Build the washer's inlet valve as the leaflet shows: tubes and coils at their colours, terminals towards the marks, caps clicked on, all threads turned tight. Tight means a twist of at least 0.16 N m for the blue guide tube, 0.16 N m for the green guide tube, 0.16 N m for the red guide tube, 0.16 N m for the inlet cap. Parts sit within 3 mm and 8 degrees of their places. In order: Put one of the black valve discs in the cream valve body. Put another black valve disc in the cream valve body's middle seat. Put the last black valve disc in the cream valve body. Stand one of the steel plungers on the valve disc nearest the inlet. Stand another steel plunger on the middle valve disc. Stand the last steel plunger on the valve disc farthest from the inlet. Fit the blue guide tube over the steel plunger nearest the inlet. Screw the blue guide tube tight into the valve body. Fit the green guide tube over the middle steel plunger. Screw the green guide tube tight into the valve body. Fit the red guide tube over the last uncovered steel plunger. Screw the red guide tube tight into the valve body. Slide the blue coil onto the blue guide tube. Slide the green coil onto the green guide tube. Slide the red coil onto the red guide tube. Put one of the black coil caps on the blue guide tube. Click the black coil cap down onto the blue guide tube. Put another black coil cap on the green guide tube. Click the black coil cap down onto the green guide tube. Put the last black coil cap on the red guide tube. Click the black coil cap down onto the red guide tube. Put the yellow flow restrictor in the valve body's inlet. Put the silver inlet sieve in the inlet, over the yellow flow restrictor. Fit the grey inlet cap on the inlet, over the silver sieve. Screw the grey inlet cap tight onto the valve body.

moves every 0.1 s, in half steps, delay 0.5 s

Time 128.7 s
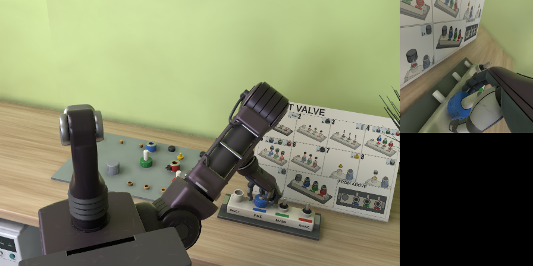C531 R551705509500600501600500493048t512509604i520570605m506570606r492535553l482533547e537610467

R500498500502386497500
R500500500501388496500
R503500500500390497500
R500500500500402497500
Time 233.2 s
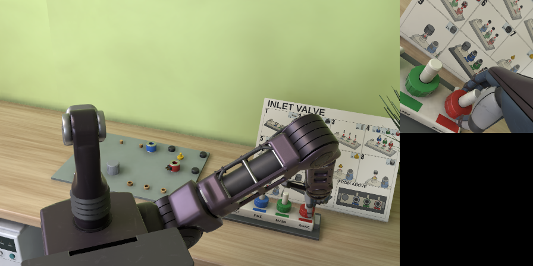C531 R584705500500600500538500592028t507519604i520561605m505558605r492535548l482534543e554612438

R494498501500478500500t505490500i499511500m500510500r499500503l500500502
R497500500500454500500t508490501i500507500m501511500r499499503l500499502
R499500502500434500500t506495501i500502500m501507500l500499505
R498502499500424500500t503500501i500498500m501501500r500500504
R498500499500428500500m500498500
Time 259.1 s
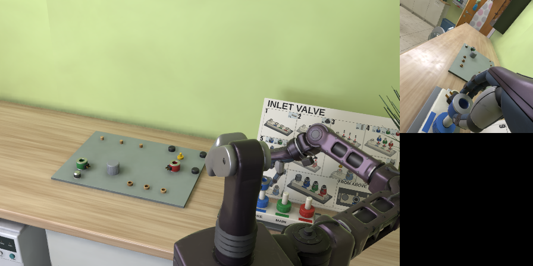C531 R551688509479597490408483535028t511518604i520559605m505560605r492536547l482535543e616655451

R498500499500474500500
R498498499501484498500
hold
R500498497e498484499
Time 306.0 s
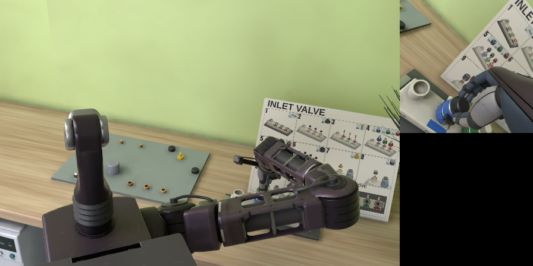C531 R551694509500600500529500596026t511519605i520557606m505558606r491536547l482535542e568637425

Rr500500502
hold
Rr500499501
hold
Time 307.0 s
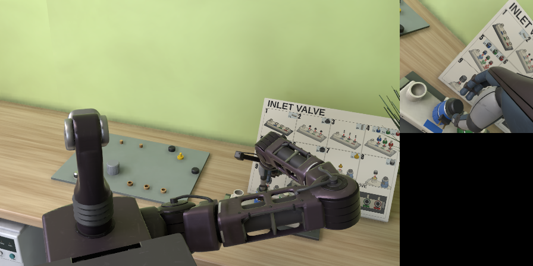C531 R551690509500600500529500596031t512518604i520561605m505561605r491534555l482532550e568636423

Rt500503500i500495500m500496500
R497504500t500503500i500495500m500496500
R497506500t500504500i500495500m500495500
R497510500i500495500
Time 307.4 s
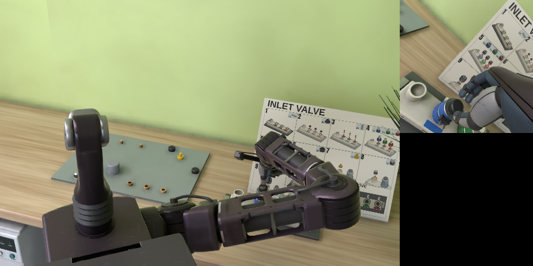C531 R551690509500600500530500596021t513522604i520555605m505555605r491534555l482532550e568636424

R497512500t500504500i500495500m500495500
R498514499t500504501i499500500m500496501
R497516498t500504500i500501499
R497516498t500505500m500496500
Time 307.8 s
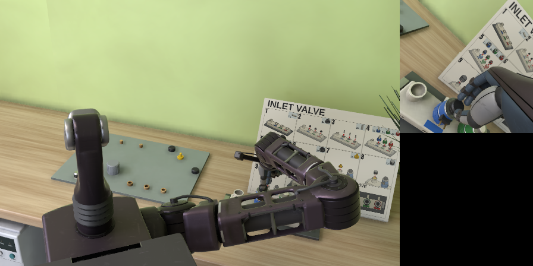C531 R551691509500600500530500596012t513525604i520549605m505550605r491534555l482532550e568636424

Rt501507498i499495499m500498499
R497510498t501508497i499494499r500500499l500501499
R498502499r500500498
R498498499i499493498
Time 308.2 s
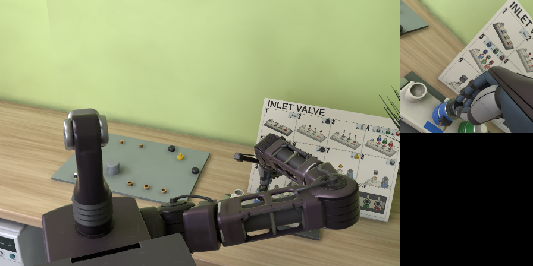C531 R551691509500600501530499596004t513529605i520547606m505545605r491534555l482532550e568636424

R497494500r500500498l500500499
R497492498
Ri499496499m500499500
Rt500503499m500498499l501500499
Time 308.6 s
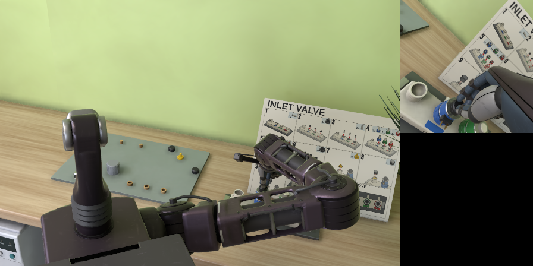C531 R551691509500600501530499596001t513532604i520548606m505543604r491534555l482533549e568636424

Rt499499502i500498500m500498501r500500503l501500502
Rt499491502i500505501m500509501r500500502l500500501
Rt500481501i502517500m500516500
R497500500500502500500i500516500m500519500r500500501l500500501
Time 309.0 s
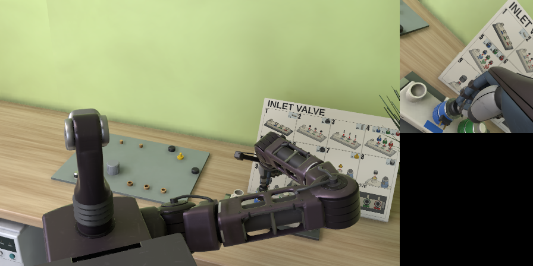C531 R551690509500600500530500596000t513536603i520543605m505543604r491534553l482533548e568636424

Ri500515500
Ri499507500
hold
hold
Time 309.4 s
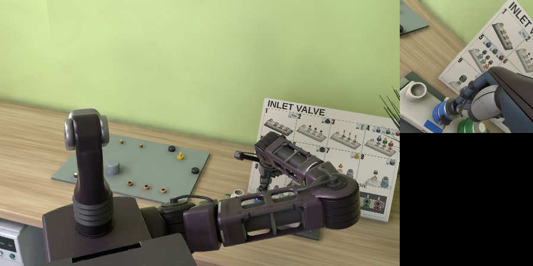C531 R551690509500600500530500596001t512531604i520545606m505546605r492534555l482533549e568636424

R497500500500502500500
hold
R497506500
R497514500
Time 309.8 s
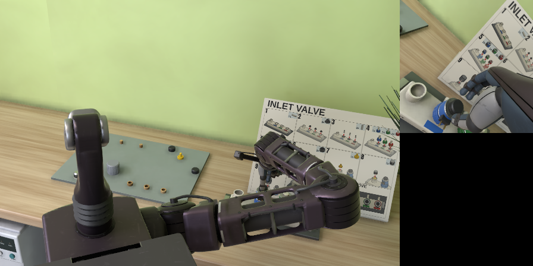C531 R551690509500600500530500595033t513516604i520562606m505562605r492534555l482533550e568636424

R497518500
R498516499
hold
R497502500
hold
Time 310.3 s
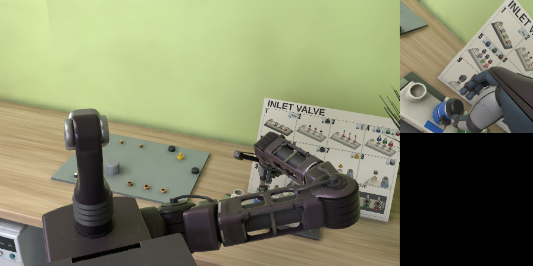C531 R551691509500600500531500595033t513516604i520562606m505562605r492534555l482533550e568636424

hold
Rt500505500i500494500m500496500
hold
R498498499501502498500i500494500m500496500
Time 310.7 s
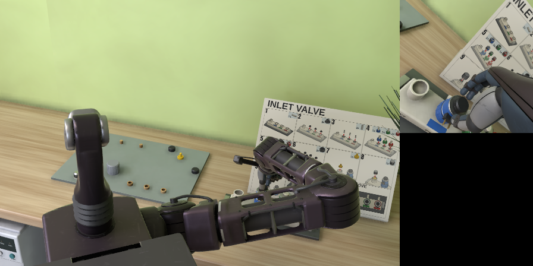C531 R551694509500600500531500595033t513516604i520562606m505562605r492534555l482533550e568637424

Rt500504500i500494499m500495500
R497500500500502500500i500494499
R497500500t500503500i500499499m500496500
R497498500t500499500m500495500
R498496499t499500500i500499500m501500500
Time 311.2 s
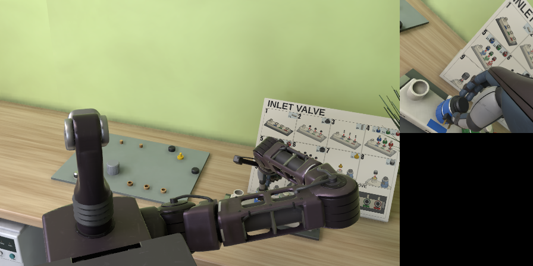C531 R551694509500600500531500595025t513520604i520557606m505559605r492534555l482533550e568637425

R497494500t500505499i499496499m500499499r500500499
Rt500509498i499494499m500497498r500500497l500500498
R496496499t501507499i499495499l501500498
Rt501508498
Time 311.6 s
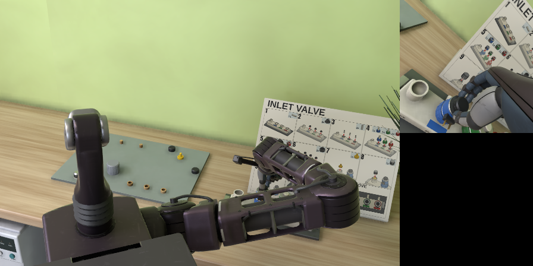C531 R551694509500600500533500595021t513522604i520555605m505555605r492534555l482533550e568637425

Rr500500498l501500498
R498498499t501509498i499494499m500496499r500500498
Rt501507499i499495499m500497499
Rt500502500i500498500m500499500r500500501l500500501
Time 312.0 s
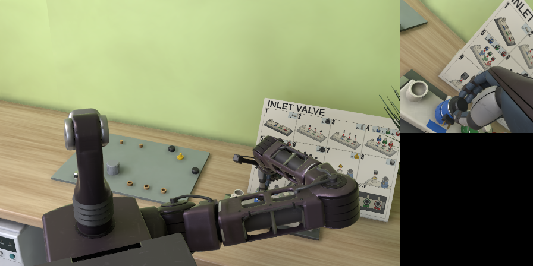C531 R551693509500600500533500595019t512522604i520554605m505555605r492534554l482533549e568637425

Rt500499500i500501500m500501500
R497498500500502500500t500497500i500503500m500503500
Rt500495500i500505500m500505500
R497496500t500492500i500509499m500508500r500500501l500500501
R497492500t500494500r500500502
R496480502i500504500l500500502
R490470507t500499500i500501500
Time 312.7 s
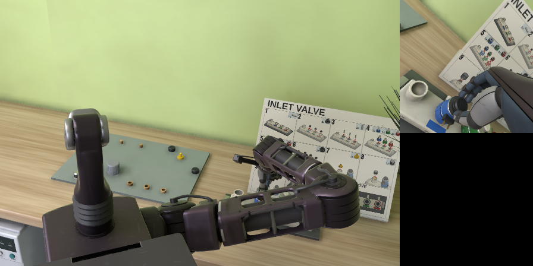C531 R551693509500600500533500595021t512522605i520556606m505556605r492533553l482533548e568637424

R474468526501498498500r500500501
R457474545501496498500
R440482565503494500500
R431490578502494501500
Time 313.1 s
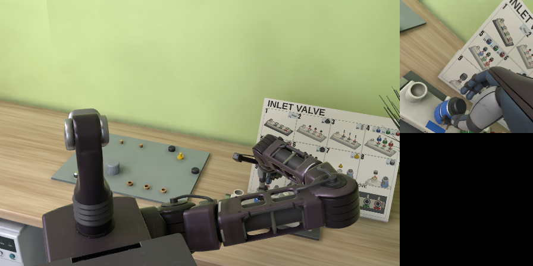C531 R551692509500600500533500594036t512515605i520564605m505563605r492533554l482533549e568636425

R426496582502494501500
R427500580503494500500
R441500564
R454502546503496500500
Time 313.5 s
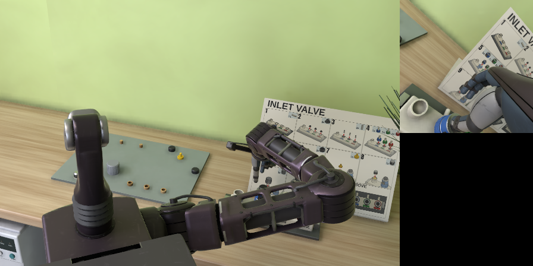C531 R545686515501600501532499595037t512514605i520564605m505564605r492533555l482533550e568638430

R464502536
R464502536504498501500
R455502549503496500500
R439506567503494500500e456496564
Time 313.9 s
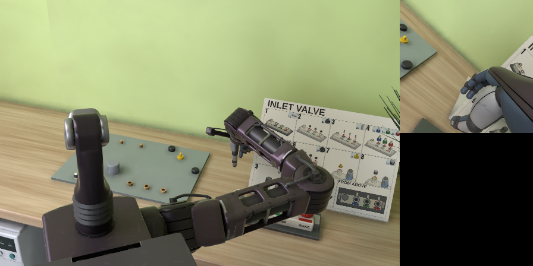C531 R531685532500600502528499596037t512514605i520564605m505564605r492533555l482533550e565651451

R428510579503494500500e444492570
R424512581504494501500e437492570
R427516580504494501500e429502567
R428516579506494499500e426504560
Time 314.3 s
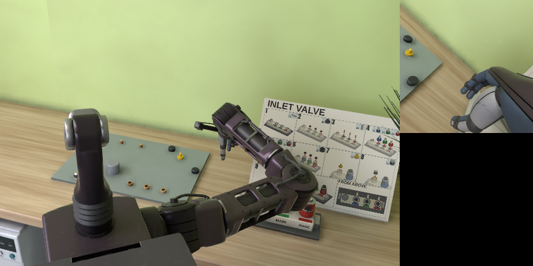C531 R524686541499600503526497597037t512514605i520564605m505564605r492533555l482533550e559659463

R428522579504494501500
R428524579504494501500
R428532576504494501500
R431536574504494501500
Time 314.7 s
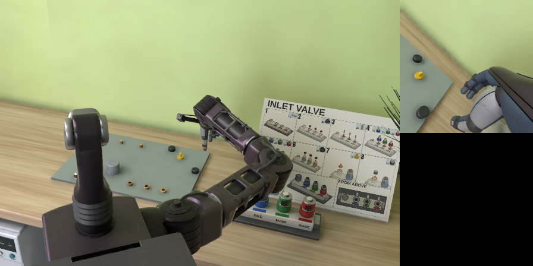C531 R509688557499600504521496598037t512514605i520564605m505564605r492533555l482533550e547658477

R443540562504496501500
R453544548504496501500
R469546532504496501500
R484544515
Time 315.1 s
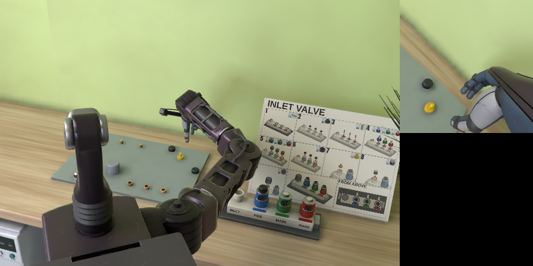C531 R495692574499600506517494598037t512514605i520564605m505564605r492533555l482533550e530659490

R495530504
R498512499
hold
hold
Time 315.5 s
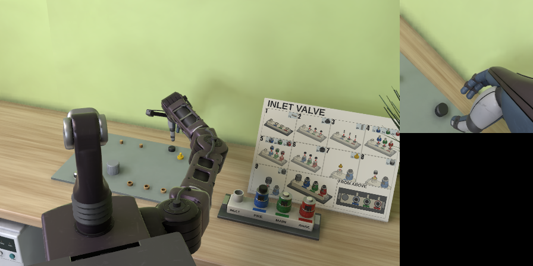C531 R483700587498600508514492599037t512514605i520564605m505564605r492533555l482533550e510661497

R500500497
hold
R500502497
R498510496
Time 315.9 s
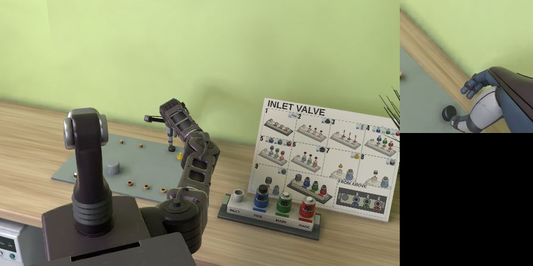C531 R482705588498600509513492599037t512514605i520564605m505564605r492533555l482533550e505664498

R499520494
R501528496
R500534497
R500530497
R498520496
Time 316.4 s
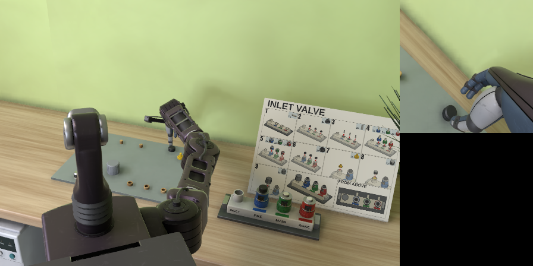C531 R482706588498600509513492599037t512514605i520564605m505564605r492533555l482533550e505664498

hold
hold
hold
R498502499t500501500i500499500m500499500
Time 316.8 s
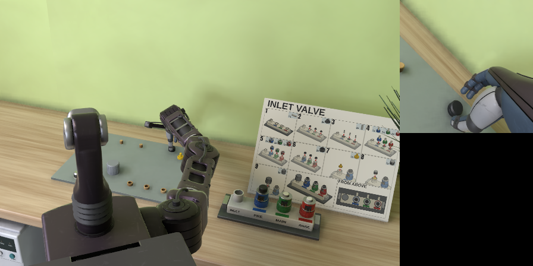C531 R482712588498600509513492599037t512514605i520564605m505564605r492533555l482533550e504667497

Rt500505500i500495500m500495500
R498504499
Ri500495500m500495500
Rt501505500i500495500m500495500
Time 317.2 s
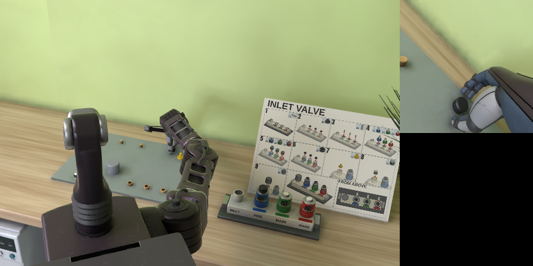C531 R482714588498600509513492599036t512515604i520564605m505564605r492533555l482533550e504668497

R499504502501502498500t501506500i500495500m500495500
Rt501501500i500495500m500495500
Ri500495500m500495500
R500502500500502500500i500495500m500495500
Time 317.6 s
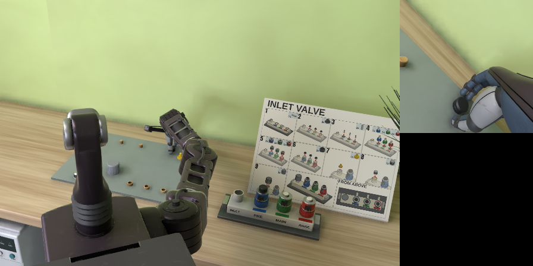C531 R482714588498600509513492599031t512516605i520560605m505560605r492533555l482533550e504668497

R500490500i500495500m500495500
R502472497i500495500m500495500
R513450485i500495500m500494500
R527438470t500504499i500499499m500499499
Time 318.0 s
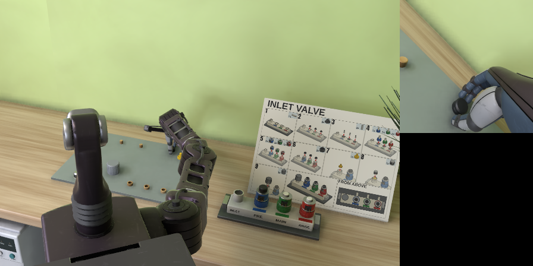C531 R482714588498600509514492599026t512516605i520554605m505554605r492533555l482533550e503668497

R546434450t500510499i499498499m500498499
R561438436t501515497i499497498m500497497r500500498l500500498
R571446426500498500500i499495498m500495497l501500498
R574454422t501513497i499493498m499493497r500500497e606482446
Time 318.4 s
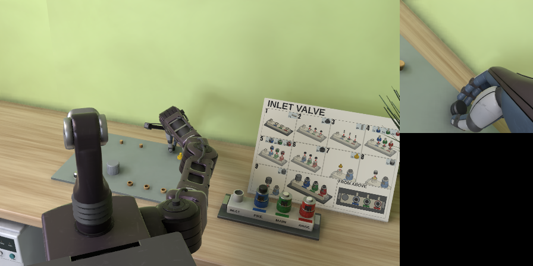C531 R483711588498600508515492599021t513515605i520549606m505549606r492533555l482533550e504667498

R575460421l501500498e602476438
R578464420r500500498
R579470419i498493498r500500498l500500498
R579470419
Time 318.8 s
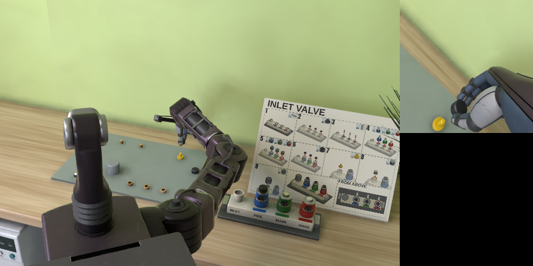C531 R493698578499600509515491598019t513518605i520549605m506549605r492533554l482533549e522664493

R580474417r500500498l500500498
R580478417499498502500
R580480417r500500498l500501498
R580482417
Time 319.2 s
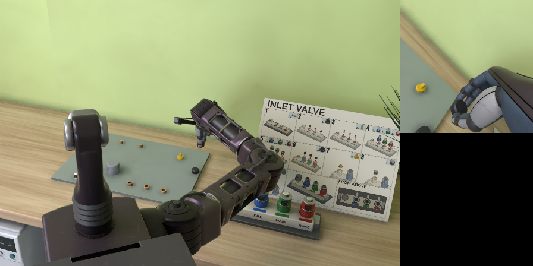C531 R509691562499600510514490599018t513518604i521549606m505548605r492533552l483533547e543660481

R579484419
R580486420r500501499l500501499
R582488418
R580492417
